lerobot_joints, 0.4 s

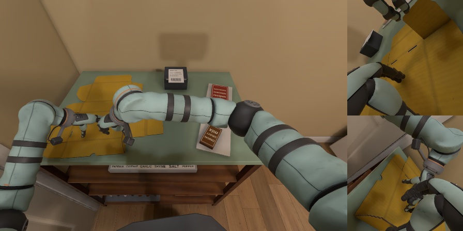R joints 74 16 -63 94 73 -76 32, 439 144 99, 19 -4 -98, 27 96 1, 53, tips 13 7 105, 18 70 105, 3 77 106. L joints 28 29 0 94 87 -102 -17, 518 256 21, 12 5 -99, -48 88 -1, 81, tips 12 10 103, 18 -89 104, 5 -91 105. Torso joints 272. Base. Camera 124 -9 536, 64 -9 -76, -12 -99 1
{"right_j1.pos": 73.8, "right_j2.pos": 16.4, "right_j3.pos": -63.0, "right_j4.pos": 93.7, "right_j5.pos": 73.0, "right_j6.pos": -76.0, "right_j7.pos": 31.9, "right_grip.pos": 66, "right_thumb_x.pos": 12.7, "right_thumb_y.pos": 7.3, "right_thumb_z.pos": 104.7, "right_index_x.pos": 17.6, "right_index_y.pos": 70.0, "right_index_z.pos": 105.5, "right_middle_x.pos": 3.2, "right_middle_y.pos": 76.6, "right_middle_z.pos": 105.7, "left_j1.pos": 28.2, "left_j2.pos": 29.3, "left_j3.pos": 0.1, "left_j4.pos": 94.1, "left_j5.pos": 87.2, "left_j6.pos": -102.0, "left_j7.pos": -17.4, "left_grip.pos": 100, "left_thumb_x.pos": 11.6, "left_thumb_y.pos": 9.5, "left_thumb_z.pos": 103.3, "left_index_x.pos": 17.7, "left_index_y.pos": -89.3, "left_index_z.pos": 104.2, "left_middle_x.pos": 5.0, "left_middle_y.pos": -90.5, "left_middle_z.pos": 105.4, "t1.pos": 272.3, "forward.pos": 0.0, "left.pos": 0.0, "turn_left.pos": 0.0}

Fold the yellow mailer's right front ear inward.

{"right_j1.pos": 73.3, "right_j2.pos": 19.6, "right_j3.pos": -62.9, "right_j4.pos": 94.9, "right_j5.pos": 76.6, "right_j6.pos": -72.1, "right_j7.pos": 15.0, "right_grip.pos": 32, "right_thumb_x.pos": 12.7, "right_thumb_y.pos": 20.4, "right_thumb_z.pos": 104.7, "right_index_x.pos": 17.6, "right_index_y.pos": 56.9, "right_index_z.pos": 105.7, "right_middle_x.pos": 3.2, "right_middle_y.pos": 56.2, "right_middle_z.pos": 105.8, "left_j1.pos": 33.3, "left_j2.pos": 26.1, "left_j3.pos": -1.5, "left_j4.pos": 85.5, "left_j5.pos": 82.6, "left_j6.pos": -98.3, "left_j7.pos": -21.5, "left_grip.pos": 100, "left_thumb_x.pos": 13.0, "left_thumb_y.pos": 9.9, "left_thumb_z.pos": 103.0, "left_index_x.pos": 17.8, "left_index_y.pos": -89.0, "left_index_z.pos": 104.3, "left_middle_x.pos": 4.0, "left_middle_y.pos": -89.7, "left_middle_z.pos": 105.2, "t1.pos": 272.3, "forward.pos": -0.1, "left.pos": 0.1, "turn_left.pos": 0.0}
